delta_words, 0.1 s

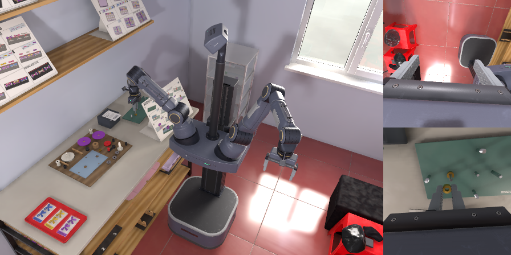R -358 1359 1829, 0 100 0, 37 0 93, 16. L 435 1033 939, 0 100 0, -89 0 45, 110. Base. Camera 1441, 3 64 77, 100 -4 0

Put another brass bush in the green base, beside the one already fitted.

R right 13 down 3 away 49 tipaway 0 close 8 L right 0 tipaway 0 B500500500
